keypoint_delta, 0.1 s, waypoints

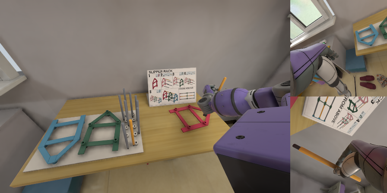R 469 383 552, 95 3 30, -30 -4 95, 0, tips 15 36 124, 16 58 126, 7 45 63, -10 43 56. L -505 224 -153, 0 100 0, 56 0 -83, 96, tips 15 12 123, 21 -106 124, 4 -106 125, -13 -107 122. Base. Head -34 38. Camera 591, 0 62 79, 100 0 0

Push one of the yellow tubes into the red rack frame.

R500534499498502507500502498t502511497i502489496m500500500r500500500 L500499500500500500500501500 B500500500 E501500
